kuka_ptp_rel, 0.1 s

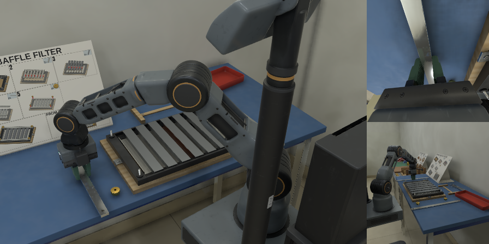R joints -45 36 82 0 63 50, 433 369 12, -1 -1 -100, -9 -100 1, 21. Torso joints 394. Base. Camera -434 637 766, 67 -49 -56, -58 -81 1

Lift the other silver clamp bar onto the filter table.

PTP_REL {A1 -0.01, A2 0.46, A3 0.18, A4 0.00, A5 -0.64, A6 0.01}
GRIP(0.4)
